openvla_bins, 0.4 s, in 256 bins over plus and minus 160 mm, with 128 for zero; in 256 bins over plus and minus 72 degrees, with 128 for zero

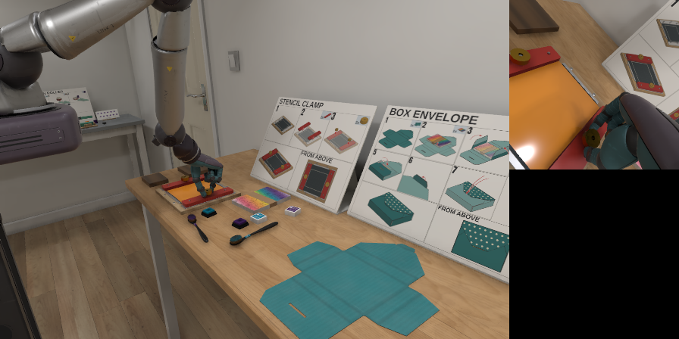R -142 64 1043, 7 94 33, 63 -29 72, 10, tips 10 28 124, 16 63 124, 6 44 65, -10 41 58, -21 40 53. Base. Camera 419, -8 -94 -32

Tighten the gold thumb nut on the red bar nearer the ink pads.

127 129 127 134 208 155 0 127 118 134 126 138 134 128 129 126 128 129 127 128 128 128 128 128 128
